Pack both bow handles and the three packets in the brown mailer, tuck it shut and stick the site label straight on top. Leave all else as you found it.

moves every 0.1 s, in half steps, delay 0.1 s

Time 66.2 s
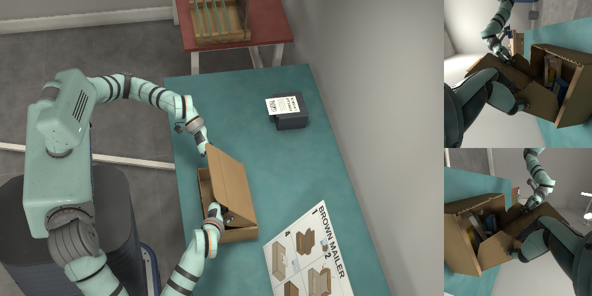C555 R517852440564567537469478593000t512523604i517533602m504534602e459850349 L510852489573567487498521598000t512479604i517468601m504468603e428846562

R470550500501496472500t503525491i497486491e429544506 L471546492509506472500
R476550501501496472500 L476548492508504473500
R482548501501496475500 L480544494508502476500
R489532502499498484500i497485490 L489528494505502487500i498513491m500501499
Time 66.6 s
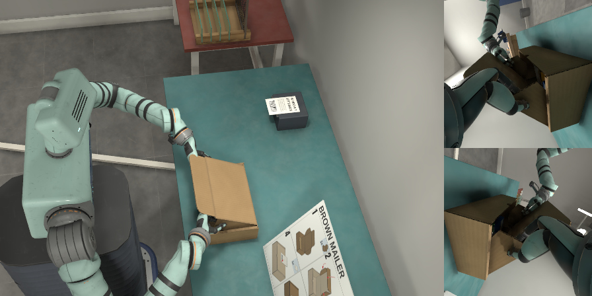C555 R512861439577551539463485592000t511523604i517533602m503534603e443859349 L504861488585551489504514599000t511479604i517468601m504468602e414855558

hold
R497504503500498503500 L499502496
hold
hold
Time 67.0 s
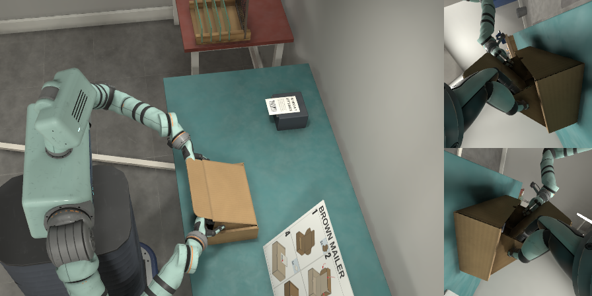C555 R511864439579547539463487592000t510523604i517533602m504534603e439861349 L504863488588547489505513599000t511479604i517468601m504468602e410856557

R498502504t504519495i498488493m501499499 Lt503480495i498511494m500501500
Rt501507499i499496498m500499500 L499498496t501493499i499504498
R498500504t500499500i500501500m500501500 Lt500501500i500499500m500499500
L500498497500502503500m500498500
Rt501500499i500502501m499503500 Lt501500499i500498501m500497500
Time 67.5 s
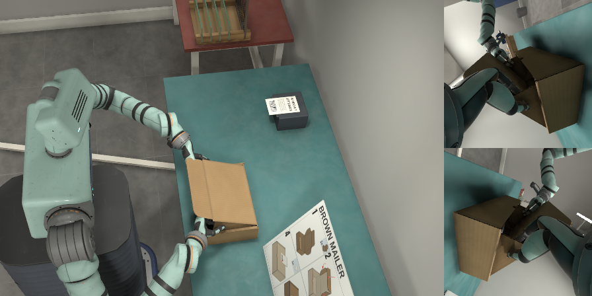C555 R511863439579548539462487592001t509519604i517533602m504534603e439861350 L503863487587547489506513599002t510483605i517469601m504467602e411856557

Rt501500499i500504502m499503500 Lt501500499i500496502m500497500
Rt502498500i501511503m499508501 L500498497t502502499i501489502m500492501
R494498500t504494500i501520503m499516502 L496498498t503505500i501478503m500483502
R475496494t505488500i501524502m499522502 L476496498t504510500i501472503m500475503e480508497
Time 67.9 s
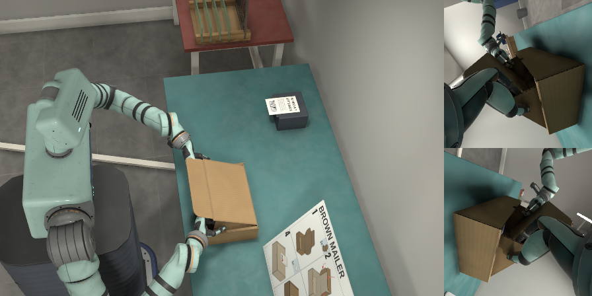C555 R511864439578548539462487592010t509516604i517538604m503539604e439861350 L504863487587548488506513599010t510486604i517464603m504462603e411856558

R454494489t503487500i500522501m500522501 L453496497t503511500i500476502m500481502
R438490484t501494501i500517500m501516501e450500481 L438494495t501505500i500485501m499484501
R433488481499498501500t499501501m501509500e447496478 L432490498t500499500i500493500
R444484470495498513500t499505500m501504500 L444488517498500504500t499495500
